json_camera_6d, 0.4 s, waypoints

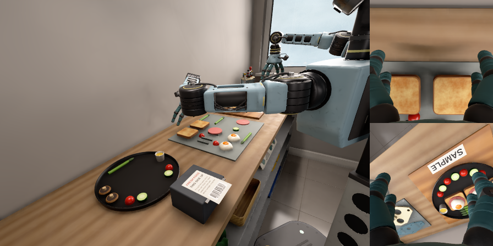R 549 -290 1069, 9 92 39, -93 21 -29, 112, tips 19 -66 131, 19 66 131, -19 66 131, -19 -66 131. L -5 -29 956, -20 80 56, 61 -35 71, 112, tips 19 72 128, 19 -72 127, -19 -72 128, -19 72 128. Base. Camera 418, -8 -92 -39
{"right": {"position": [0.549, -0.290, 1.069], "rotation": [0.353, 0.338, -0.872, -0.932, 0.214, -0.294], "gripper": 0.112, "thumb": [0.019, -0.066, 0.131], "index": [0.019, 0.066, 0.131], "middle": [-0.019, 0.066, 0.131], "ring": [-0.019, -0.066, 0.131]}, "left": {"position": [-0.005, -0.029, 0.956], "rotation": [-0.769, -0.483, 0.419, 0.609, -0.352, 0.711], "gripper": 0.112, "thumb": [0.019, 0.072, 0.128], "index": [0.019, -0.072, 0.127], "middle": [-0.019, -0.072, 0.128], "ring": [-0.019, 0.072, 0.128]}, "base": [0.000, 0.000, 0.000]}

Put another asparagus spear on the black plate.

{"right": {"position": [0.549, -0.290, 1.069], "rotation": [0.353, 0.339, -0.872, -0.932, 0.213, -0.294], "gripper": 0.112, "thumb": [0.019, -0.066, 0.131], "index": [0.019, 0.066, 0.131], "middle": [-0.019, 0.066, 0.131], "ring": [-0.019, -0.066, 0.131]}, "left": {"position": [0.084, -0.073, 1.050], "rotation": [-0.768, -0.485, 0.418, 0.611, -0.356, 0.707], "gripper": 0.112, "thumb": [0.019, 0.072, 0.128], "index": [0.019, -0.072, 0.127], "middle": [-0.019, -0.072, 0.127], "ring": [-0.019, 0.072, 0.128]}, "base": [0.000, 0.000, 0.000]}
